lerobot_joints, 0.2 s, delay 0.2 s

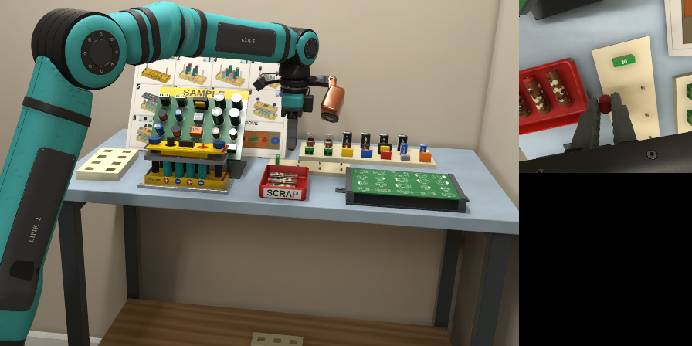R joints 37 19 79 0 81 55, 694 -472 927, 0 0 -100, 100 -3 0, 15. Camera -696 -525 1312, 94 9 -32, 10 -99 3
{"j1.pos": 36.6, "j2.pos": 18.8, "j3.pos": 79.2, "j4.pos": -0.2, "j5.pos": 81.5, "j6.pos": 55.1, "grip.pos": 13}

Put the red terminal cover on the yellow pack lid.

{"j1.pos": 33.8, "j2.pos": 9.1, "j3.pos": 87.5, "j4.pos": -0.2, "j5.pos": 83.1, "j6.pos": 57.9, "grip.pos": 0}
